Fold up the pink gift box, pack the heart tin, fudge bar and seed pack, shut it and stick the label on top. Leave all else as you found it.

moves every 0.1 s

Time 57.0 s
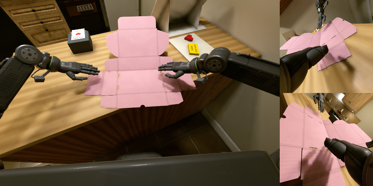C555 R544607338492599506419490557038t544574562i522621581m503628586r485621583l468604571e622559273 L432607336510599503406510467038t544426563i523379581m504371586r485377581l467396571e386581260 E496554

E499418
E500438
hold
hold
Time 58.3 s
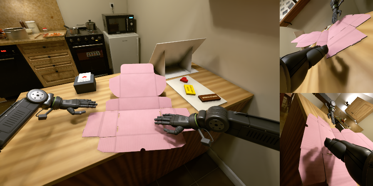C539 R539618318484598508411482543038t544574562i522621581m503628586r485622582l468604571e625566264 L425618349526596509411528464038t544426563i523379581m504371586r485377581l467396571e390586264 E496539

R496522481t500500501 L504520560506497490500
R499521494500498501500 L518516550505498492500
R500518498 L533511539503500496500
R500514498 L545506530502501499500
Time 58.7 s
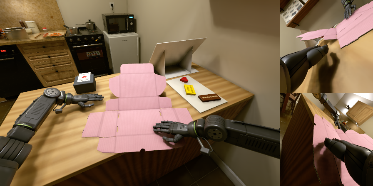C540 R538625315482598508411481540038t545574563i522621581m503629585r485622582l468604571e625567262 L432624366535593513414538465038t545426563i523379581m504371586r485377581l467396571e405587281 E496539

R500512498t499500499 L551503524501502500500
R500509499m501498502r500504495 L551502517
R500507499i500498502m502495506r500505493 L547503511
Rt501500501i501497504m503492510r500504493 L543504506
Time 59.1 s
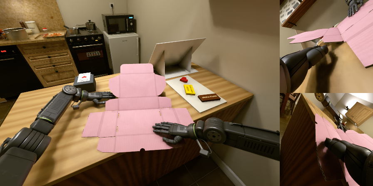C539 R538627316480598509411478540041t544574562i522623578m503633581r485626576l468604571e625568262 L449625373535593513414537466038t544426563i523379581m504371586r485377581l467396571e415587288 E496539

R499504499t501500500i501495505m503489512r500502496 L540501504
R499505499i501494507m503487514r500498503 L530488502500502502500e507495505
R499507499i501495506m503487514r500498503 L520474498499505505500
R500508499i500492508m503486514r500498503 L516468492498507508500t502500497
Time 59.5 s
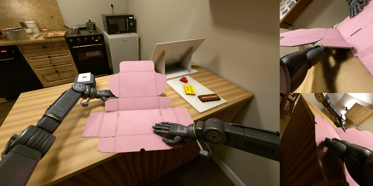C539 R537627316479597510412477540040t544574562i523622579m504632582r485625578l468604571e625569262 L459621373532594511411534469038t545426563i523379581m504371586r485377581l467396571e418587290 E496539

Rr500498502 L519471484497508510500t504500498
Ri499492508m502487514r499500500 L523474479496509512500t507500499
Rt500500501i499491510m502486514 L524476476496509514500t503498499e492479505
Ri498490511m501486514r500499501 L523478473496509514500t500496498e489474504
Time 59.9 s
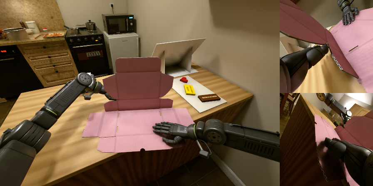C539 R537627316478597511412476540040t545574563i523622580m504631583r484625579l468604571e625569262 L467612366518598505404518477037t550425561i523379581m504371586r485377581l467396571e416582291 E496539

Rt499500500m501487513 L521480470497507514500t499497498e486469504
Rm501487513r501497503 L519482468497505514500e486471501
Ri498492508r501497503 L517485466497503514500t500499499e488477499
Ri499495505m501486513r501497504 L514492464497500513500e488483497
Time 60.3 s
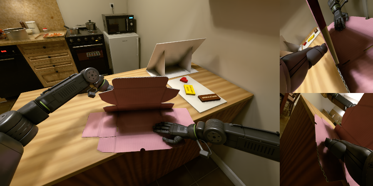C539 R537627316478597511412475540039t544574562i522621581m503631584r485623580l468604571e625569262 L473606355500600501402500483034t548422559i523379581m504371586r485377581l467396571e411571292 E496539

Ri500497503r501496505 L511499462497497512500
Rt501500500r501495506 L509503463496495514500t502500500e490486496
Rt502500501i500496504r502494507 L508505465496493516500e496480501
Rt501500501i500495505m502487513r502493507 L506504474496494515500e501478504
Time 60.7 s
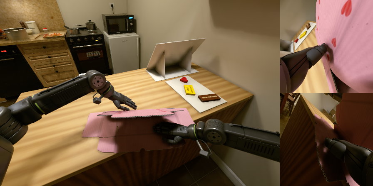C539 R537627316478597511412475540039t545574563i522621580m503630583r485623581l468604571e625569262 L476607342482598496405482476033t547421559i523379581m504371586r485377581l467396571e407566291 E496539

Rt500499500i500494506 L504503483497496511500e504482505
Rt499500499m502488512r501495505 L501502491498498506500
Ri500494507r501493506 Li505503502
Ri499493508r501493507 Li509504503
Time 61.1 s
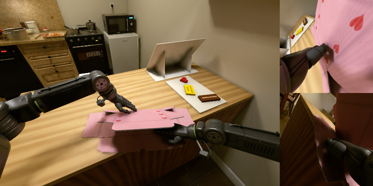C539 R537627316478597511412475540039t544574562i523621581m504630584r486622581l468604571e625569262 L476607339477597494407476473034t545421559i519378579m504371586r485377581l467396571e407562291 E496539

Rm501489512r500493507 Li512506505
Ri499492508m501489511r500493508 Li511507507
Rm501489512 L500502500500503501500i512506507
Ri498492508m501486513r500494507 L495500507501505495500
L490497516502507488500
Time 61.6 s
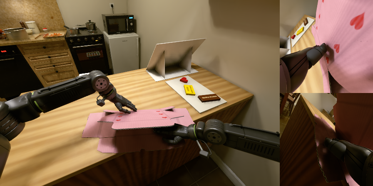C539 R537627316478597511412475540038t544574562i522620581m504630584r485622582l468604571e625569262 L476607340478597494406478473033t548421559i522379581m504371586r485377581l467396571e407562291 E496539

Rm501488512 L483495524504508484500i500501501l499500500
Rm501487512 L479494530504508484500i494499499
Rm501486513r500495505 L475496535504506487500i490498497
Rt500500501i500493507r500497502 L471500537503505490500i497499499
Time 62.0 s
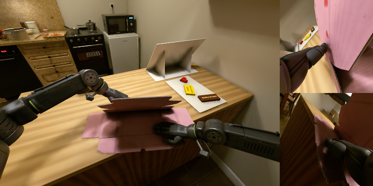C539 R537627316478597511412475540038t544574562i522620582m503630585r485622582l468604571e625569262 L470605350497600499402497481033t549422559i521380582m504371586r485377581l466396571e405566289 E496539

Ri500494506r501499500 L466509535502503493500t500501502i501500500
Ri500494505m502486513r501498501 L462517530502501494500i503500500
Ri500494505m502486513r501498502 L456522521502499493500t500501502
Ri500494506m502486513r501498503 L451522513502498492500t500501502
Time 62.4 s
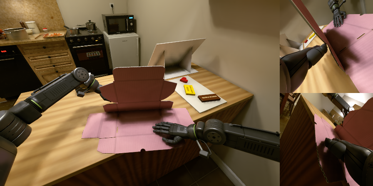C539 R537627316478597511412475540038t544574563i523621581m504630584r485622581l468604571e625569262 L458610361506600501402506483034t548422561i522380581m504371586r485377581l466396571e407570290 E496539

Rt500500499m501487513r501496506 L445521505502497491500e487511488
Ri500495507 L440520499502496493500e483509485
Rt501500500i499495506r500494507 L438512496502495497500e481502485
Rm500486513r500493507 L440502493500493502500e479492484
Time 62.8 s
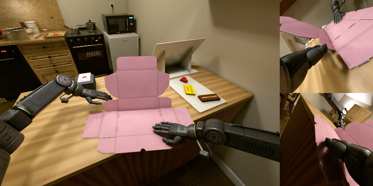C539 R537627316478597511412475540039t544574562i523621581m504630584r486622581l468604571e625569262 L438616362515599503403516479035t548423562i522380581m504371586r485377581l466396571e402573285 E496539

Rt500499500m500486513r499495505 L452495482499493505500e471487477
R501507499i499502498m500486513r499497502 L468493469498492506500e463488466
R501497500i500505494m500487512 L485493454498493505500e458490453
R501486500m500488512 L499493444499495504500
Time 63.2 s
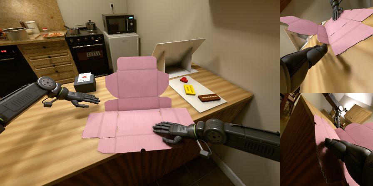C539 R537626316478597511412476540039t544573562i522622580m503629585r485621582l468604571e626568262 L425614353509600503405509470035t548423562i522380581m504371586r485377581l466396571e390569274 E496539

R501477501i501504493m501489511 L515495442500500500500
R501476500i501500499r500501500 L527496446500505497500
R501482499t501500501i500499502m500502499r501502498 L524498464
Rt500500501m500508493r501502498 L514499482
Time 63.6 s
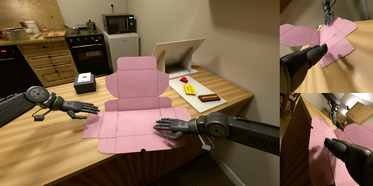C539 R538619316482598508411480540035t544573563i523623579m504620595r485620583l468604571e626566262 L431613335509600504405510472035t548423562i522380581m504371586r485377581l466396571e381568259 E496539

Rt499500500m500508492 L505500495499502499500
Ri500498502
Rm500504494
hold
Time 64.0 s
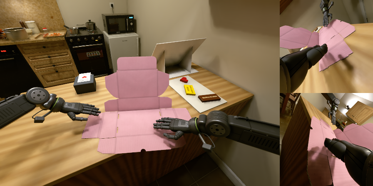C540 R538619316482598508411481540038t543573563i522621581m504627588r485621582l468604571e626566262 L432613333510599503404510473035t548423562i522380581m504371586r485377581l466396571e381568259 E496539

hold
Rm500504495
Rt501501500 L501499499
hold
Rm500501498
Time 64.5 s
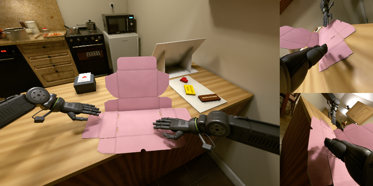C540 R538619316482598508411481540038t544574563i522620581m504630585r485621582l468604571e626566262 L432613333510599503404510473035t548423562i522380581m504371586r485377581l466396571e381568259 E496539

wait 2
Rm500502497
L500500499
R500500499
Re499497501 Le501499500
